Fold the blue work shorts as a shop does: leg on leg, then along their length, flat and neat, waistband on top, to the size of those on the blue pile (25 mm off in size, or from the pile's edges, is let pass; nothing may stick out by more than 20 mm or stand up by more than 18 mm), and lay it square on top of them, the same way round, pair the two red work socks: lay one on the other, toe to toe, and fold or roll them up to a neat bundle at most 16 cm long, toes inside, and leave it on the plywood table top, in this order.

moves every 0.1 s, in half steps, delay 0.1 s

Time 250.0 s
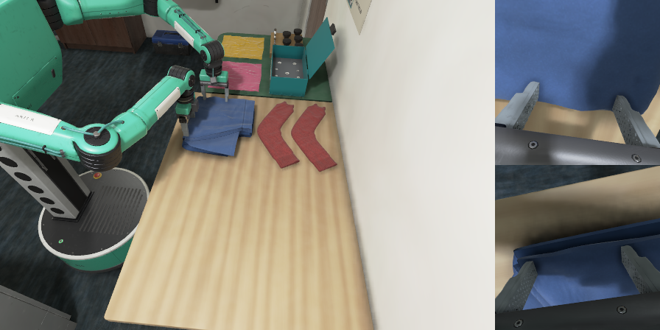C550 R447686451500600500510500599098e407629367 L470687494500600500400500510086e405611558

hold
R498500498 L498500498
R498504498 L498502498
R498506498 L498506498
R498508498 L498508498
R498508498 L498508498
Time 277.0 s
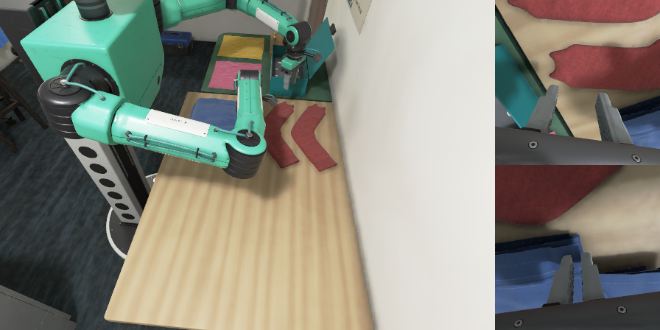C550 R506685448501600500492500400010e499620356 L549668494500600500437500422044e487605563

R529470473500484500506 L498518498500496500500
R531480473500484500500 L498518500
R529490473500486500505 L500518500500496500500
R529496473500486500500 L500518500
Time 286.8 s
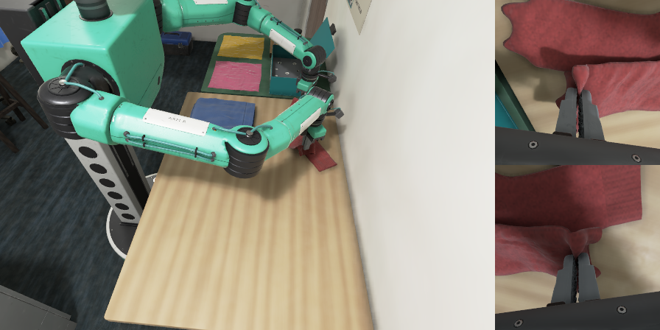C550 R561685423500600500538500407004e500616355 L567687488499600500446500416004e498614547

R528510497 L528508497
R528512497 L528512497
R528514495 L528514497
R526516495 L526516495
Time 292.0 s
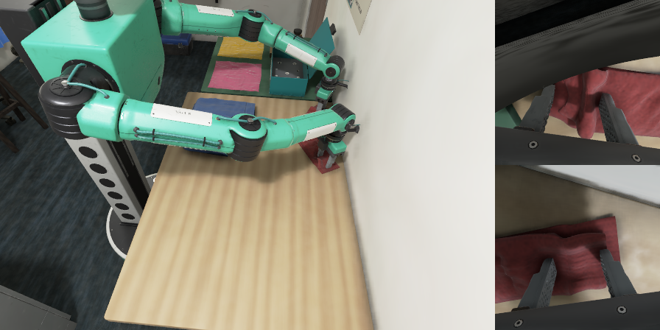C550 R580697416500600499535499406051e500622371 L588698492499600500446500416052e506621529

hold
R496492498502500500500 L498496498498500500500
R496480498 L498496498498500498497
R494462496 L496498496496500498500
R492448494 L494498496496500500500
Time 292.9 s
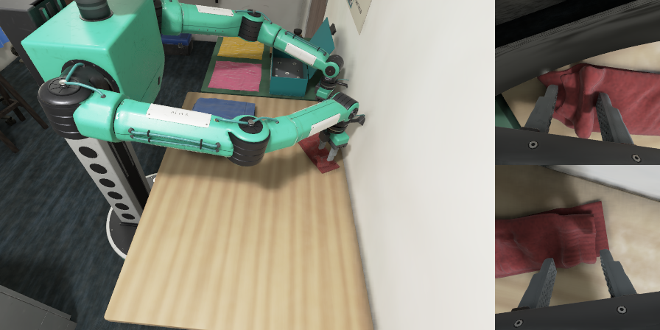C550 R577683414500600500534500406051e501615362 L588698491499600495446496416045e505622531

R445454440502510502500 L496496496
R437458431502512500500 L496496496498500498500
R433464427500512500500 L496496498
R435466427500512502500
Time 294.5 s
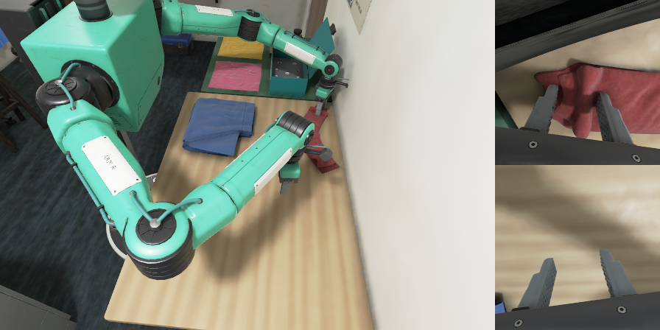C550 R528660361501600501499501400051e467603293 L588698490500600493446494416045e504622532

R451494446500512500500
R460496456500510500500
R473496471e473492483
R483496483498504502500
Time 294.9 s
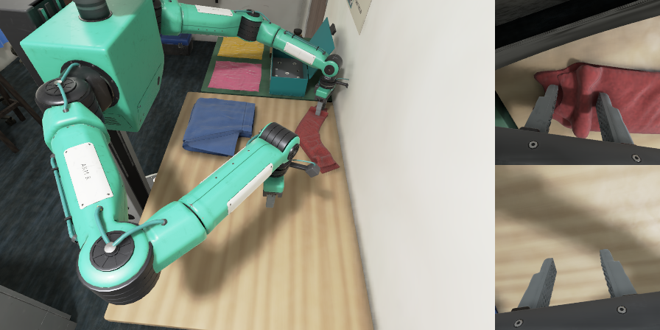C550 R519659350501600501492501400051e454602284 L588698490500600493446494416045e504622532

R492498492
hold
hold
hold
hold
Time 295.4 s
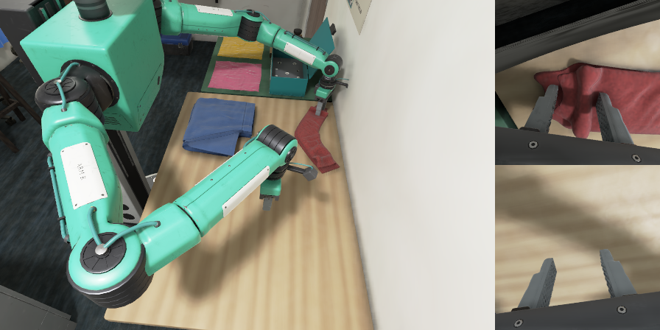C550 R518659349500600500490500400051e452601283 L588698490500600493446494416045e504622532

hold
R498498504 L498498502
hold
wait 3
L498502500
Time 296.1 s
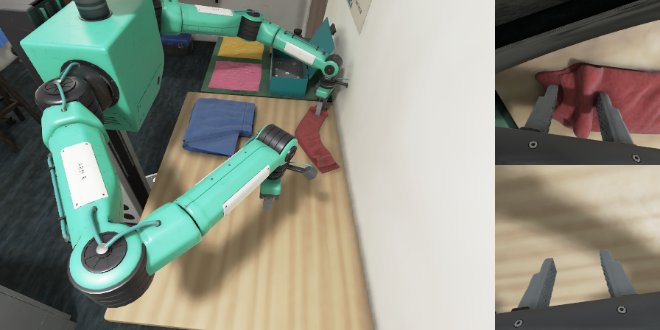C550 R518659349500600500490500400051e452601283 L588698490500600493446494416045e504622532

L498504500
L498506500
L498504500
L498506500
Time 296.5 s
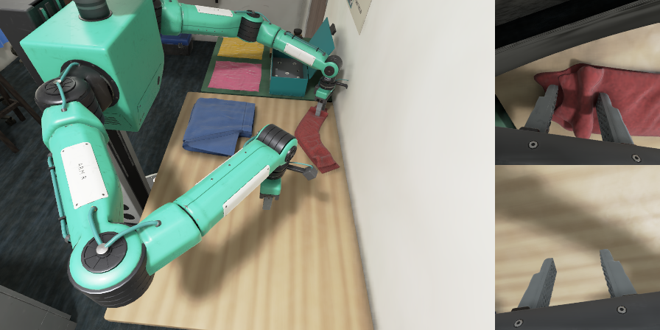C550 R518659349500600500490500400051e452601283 L588699490500600493446494416045e504623532

R500498500
hold
hold
hold
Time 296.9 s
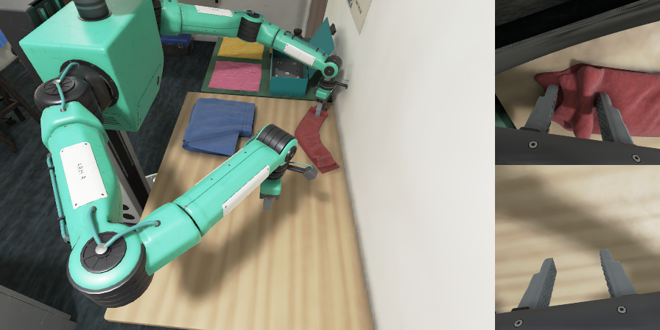C550 R518659349500600500490500400051e452601283 L588699490500600493446494416045e504623531

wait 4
L496504500498502500496
L496504498
L494504496498500500495
L494504496498500502493
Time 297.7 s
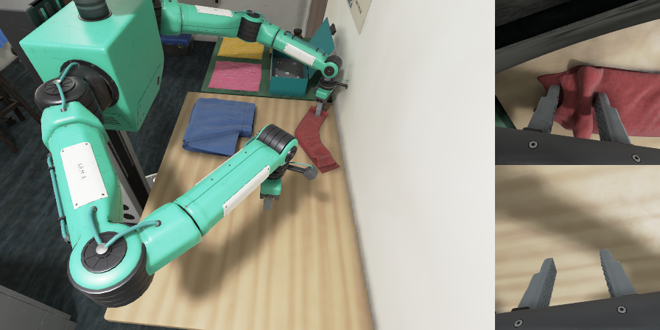C550 R518659349500600500490500400051e452601283 L588699490500600493446494416038e504623531

L494504496498500502493
L494504496498500500500
L494504496498500500497
L494506496
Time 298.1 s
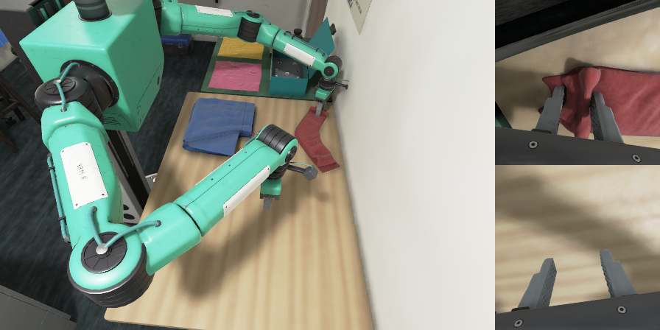C550 R518659349500600500490500400051e452601283 L587699489500600492446493416028e504623532

L494506496498500500496
L494504494496500500500
L494504496496500500495
L492506494
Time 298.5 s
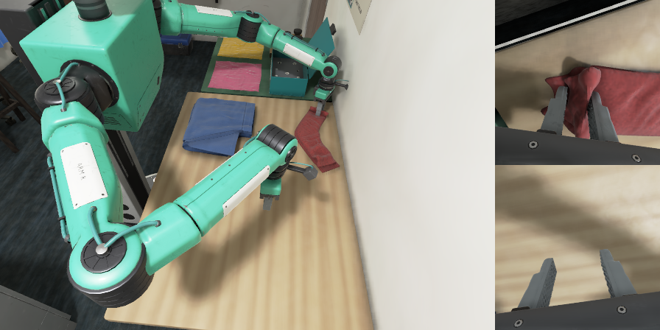C550 R518659349500600500490500400051e452601283 L587699488500600491446492416020e504623532

L492506496498500502497
L492506494
L494506496498500500495
L494506494
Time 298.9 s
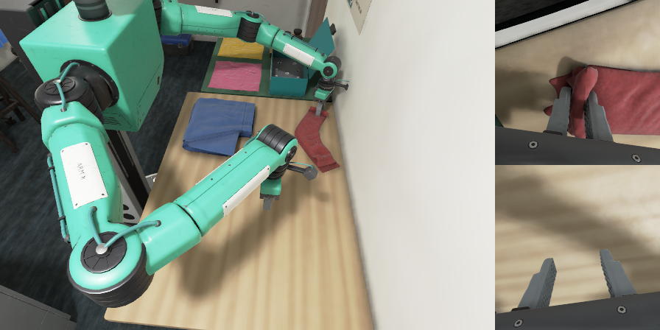C550 R518659349500600500490500400051e452601283 L586699488499599490446491416012e504623532

L494506496498500500494
L492506494498500502494
L492506496
L494506496
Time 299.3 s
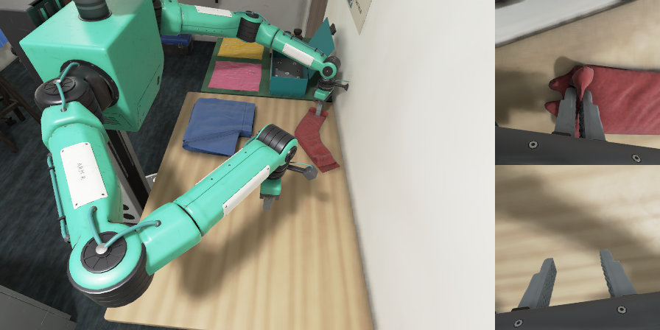C550 R518659349500600500490500400051e452601283 L586699487499599488446490416005e503624533

hold
L496506498500500500490
hold
hold
L498498500
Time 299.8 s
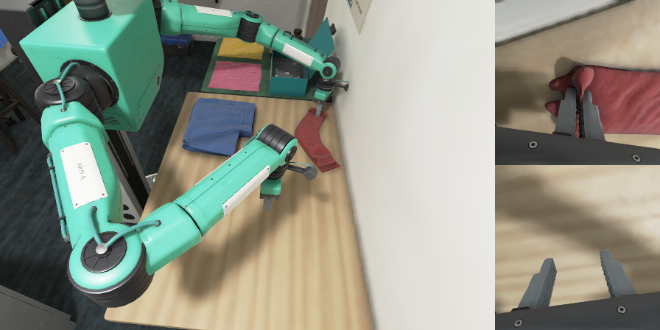C550 R518659349500600500490500400051e452601283 L586699486499599488447490416005e503624533

L496500498
L494500494
L492492490502500500500
L489484486504498500500
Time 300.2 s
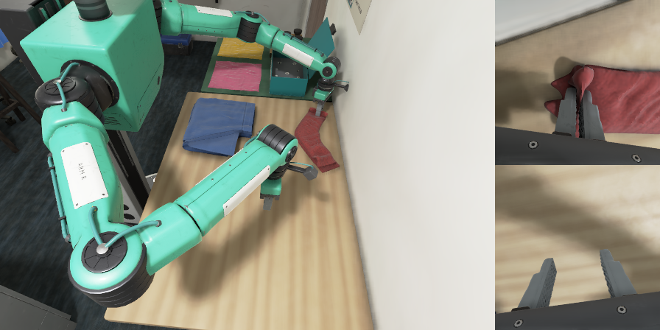C550 R518659349500600500490500400051e452601283 L585699486499599488446490416005e503624533

L489474482504496500500
L489468478504496500500
L489464476506494500500
L489462474506492500500
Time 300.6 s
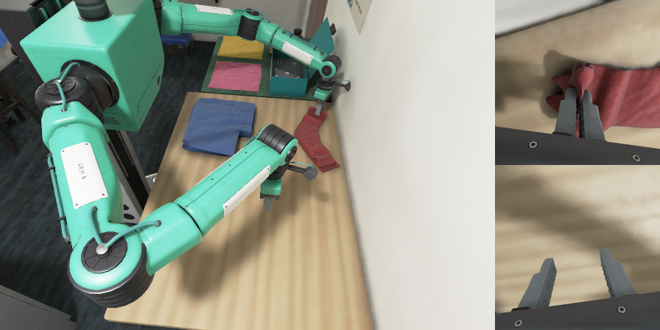C550 R518659349500600500490500400051e452601283 L583694482500600492448493415005e504622533

L487464475506490502500
L487464473504490502500
L487464473504490500500
L487466473506488500500
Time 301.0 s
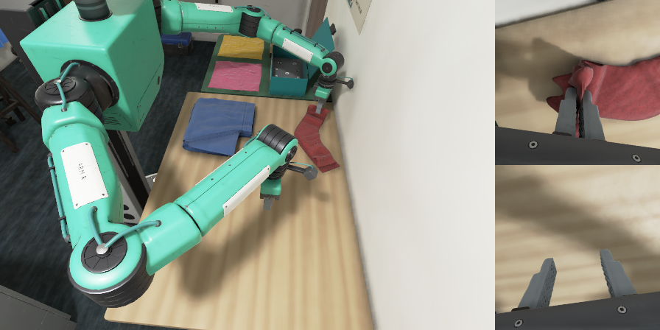C550 R518659349500600500490500400051e452601283 L581687476499600496454496411005e505618532

L487468473506488500500e511480481
L489470472506488500500
L489472472504488500500
L489474470502488500500
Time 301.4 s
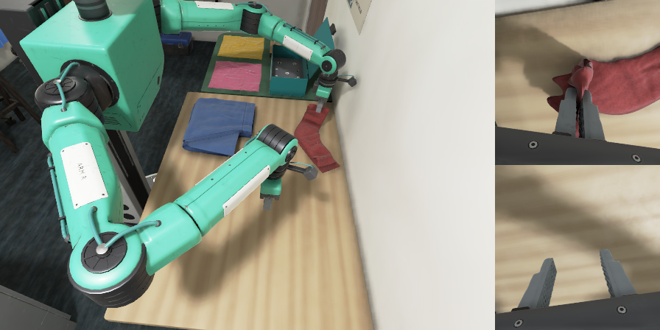C550 R518659349500600500490500400051e452601283 L579680470500600500462500407005e507614530

L491474470500486500500
L491476468500484500500
L489476468500484500500
L489478468500484500500
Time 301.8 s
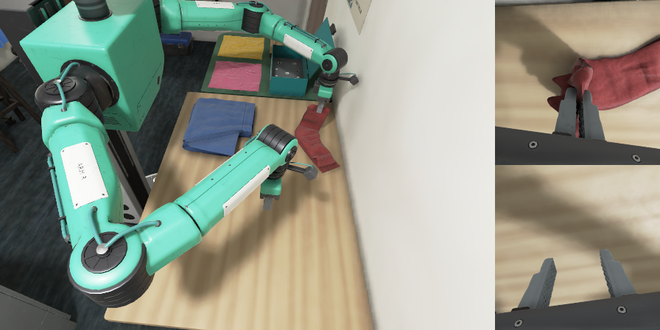C550 R518659349500600500490500400051e452601283 L577675462500600500473500404005e508612526

L493482468500484500500
L493486468500484500500
L495492470500484500500
L495498470500484500500
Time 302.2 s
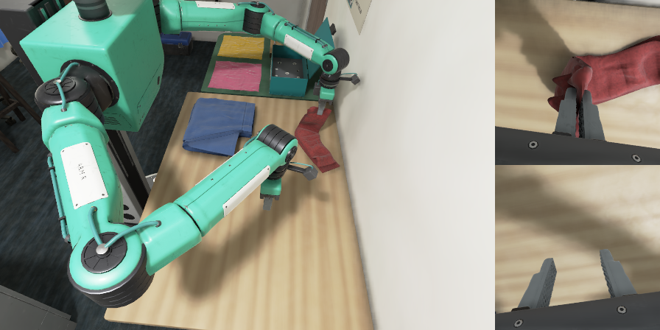C550 R518659349500600500490500400051e452601283 L576672455500600500484500401005e510611522

L495504470500484500500e509502470
L495508468500486498500e509502470
L497512468500486498500e507506470
L497516468498484500500e507512468
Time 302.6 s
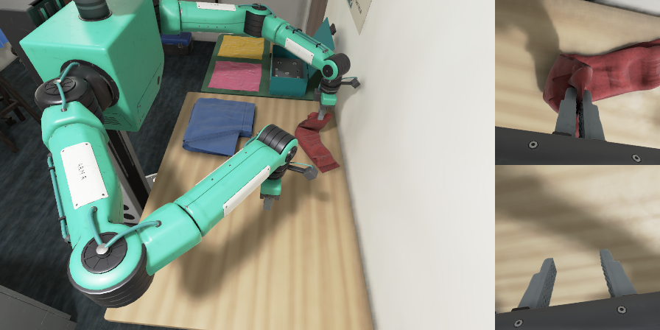C550 R518659349500600500490500400051e452601283 L575674448500600501495501400005e511612517

L499518468498484500500
R498498502 L499520470500484500500
L497520470500484500500
L497522470500486498500
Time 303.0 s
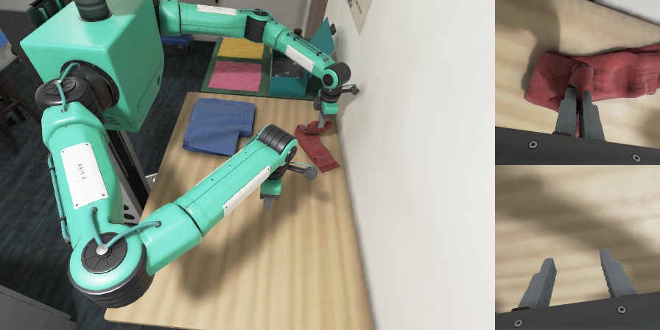C550 R518659349500600500490500400051e452601283 L575678442500600500505500400005e512614512

L499522468500488498500
L501524470500488500500
L501526468500488500500
L501530470500488500500
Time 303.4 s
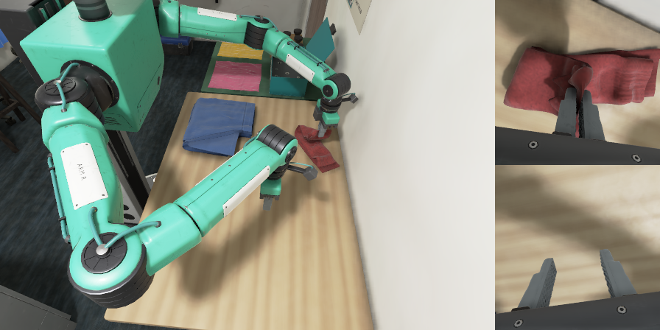C550 R518659349500600500490500400051e452601283 L575683436500600501514501401005e512617505

L501532470498488498500
L501530472498488498500
L503530472500490500500
L501530474500492500500
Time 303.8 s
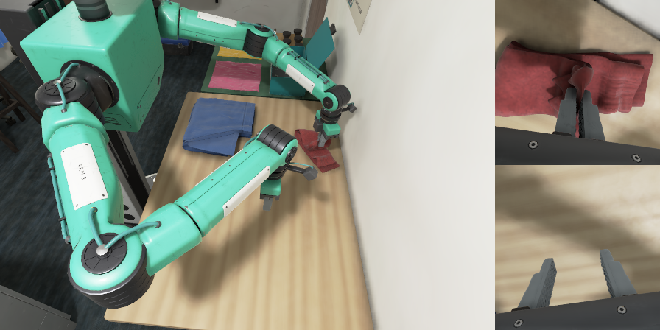C550 R518659349500600500490500400051e452601283 L576690429500600500522500403005e512621498

L499524478
L499518484500496500500
L500512490
L500508496
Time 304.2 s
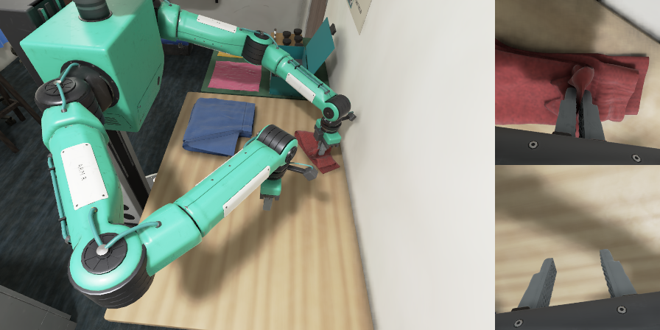C550 R518659349500600500490500400051e452601283 L576695424499600500526501403005e511624490

hold
L498500500
hold
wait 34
L496498504498498498510e502492502
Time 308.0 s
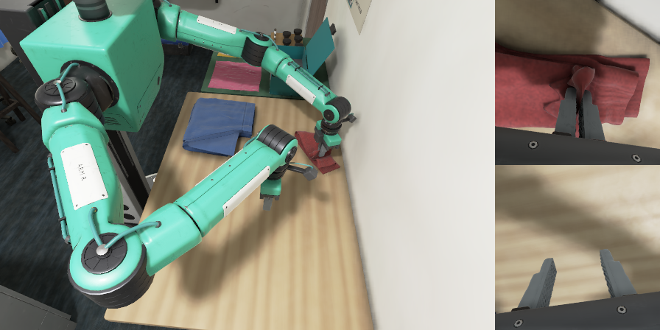C550 R518659349500600500490500400051e452601283 L576696424499600500526501403005e511624489

L496498506498498498514e502494504
L494496510
L494494510500500500505
L494492510
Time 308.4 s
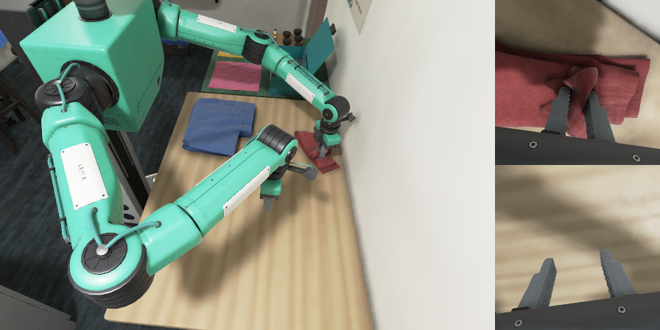C550 R518660349500600500490500400051e452601283 L576696425500600500526500404024e512623492

L494492510500498500500
L493490512
L493486512
L495484514
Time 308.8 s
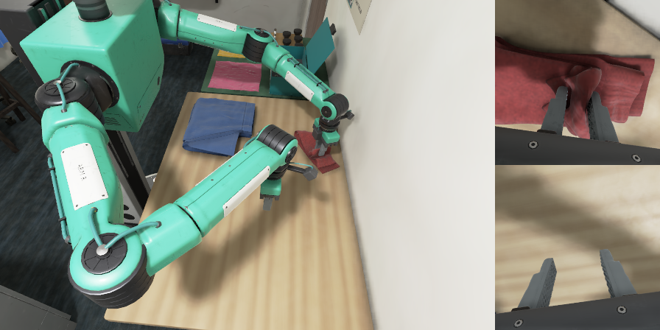C550 R518660349500600500490500400051e452601283 L575695426500600500527500404024e512622495

L495482512500498500500
L496484506
L496484502500500500504
L498480500500500500500
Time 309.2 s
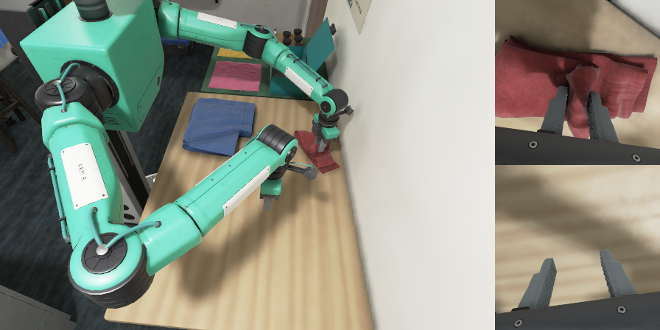C550 R518659349500600500490500400051e452601283 L575692428500600500528500404024e512621497

L498474500500498500504
L500474498
L502478494500496500504
L507482484502496500500
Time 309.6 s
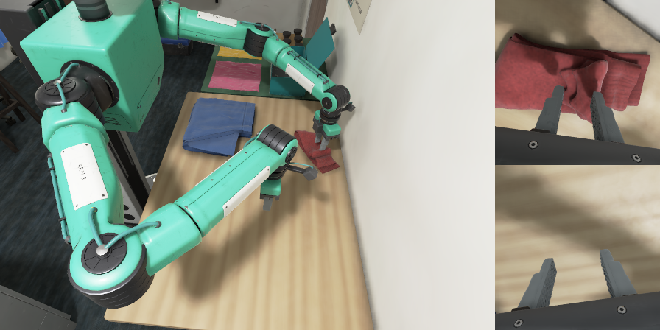C550 R518659349500600500490500400051e452601283 L575688428500600500529500404032e512619497

L511486473504494498504
L512492465504494498500
L512496465504494500500
L513502467504496500500
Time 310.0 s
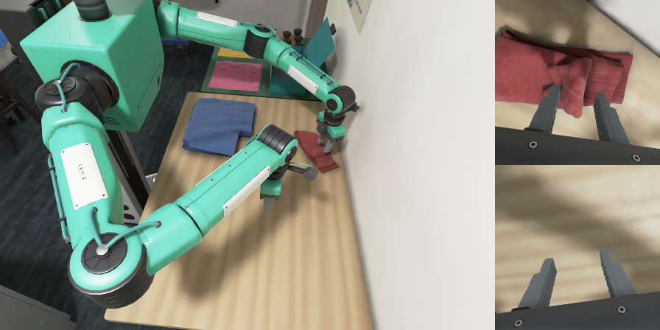C550 R518660349500600500490500400051e452601283 L577685421501600503533502406040e512618485

L513508471504496498500
L511518475502496498500
L509522480502496498503
L505522486
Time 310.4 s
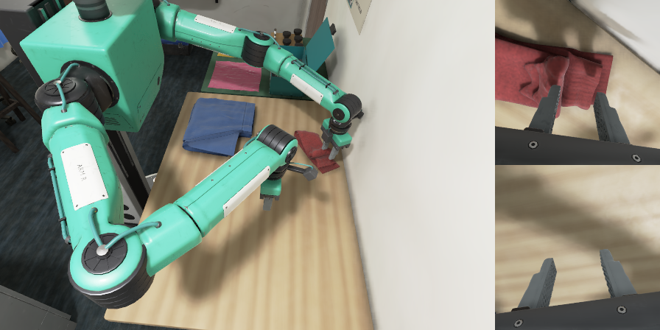C550 R518660349500600500490500400051e452601283 L580688415501600505536504407040e510619472

L502518492502498500500
L500514498
L498508502
hold
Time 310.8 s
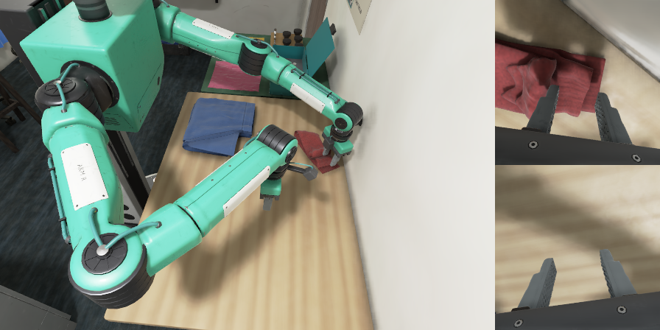C550 R518660349500600500490500400051e452601283 L581692413501600506537506407043e508620467

hold
L496498502
hold
hold
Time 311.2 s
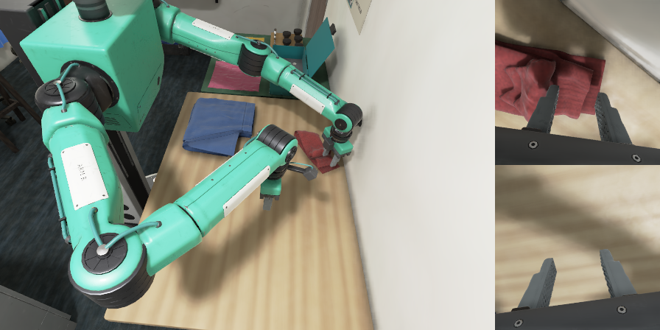C550 R518659349500600500490500400051e452601283 L582692413501600506537505407043e508620466

hold
hold
L494496506
hold
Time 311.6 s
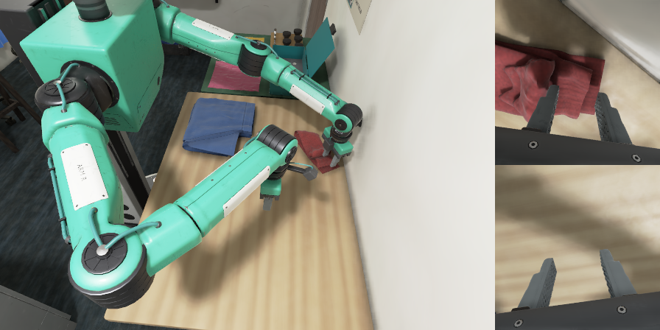C550 R518660349500600500490500400051e452601283 L581692413501600506537506407043e508620467

hold
hold
L494500502
L494504504
L496508504
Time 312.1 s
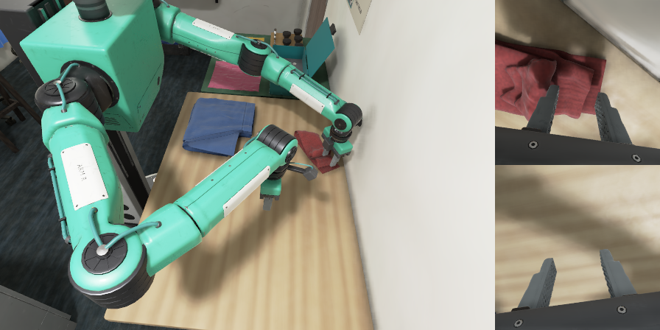C550 R518660349500600500490500400051e452601283 L581692413501600506537505407043e508620467

L496510504500500500497
L496512504
L496514504
L496512504
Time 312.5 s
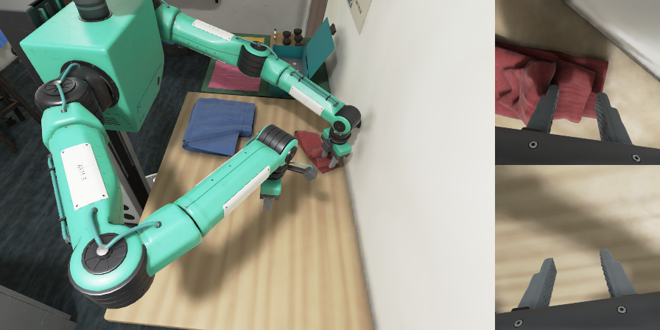C550 R518660349500600500490500400051e452601283 L581696414501600506537506407043e508622466

L496512504
L494508504
L494506502
hold
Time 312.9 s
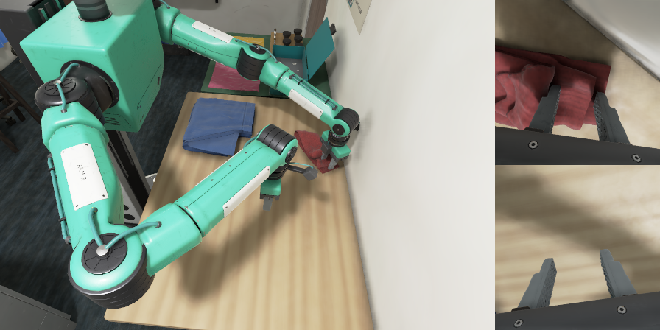C550 R518660349500600500490500400051e452601283 L581698414501600506537506407040e507623465

hold
hold
L496498504
L496500504
L494504502
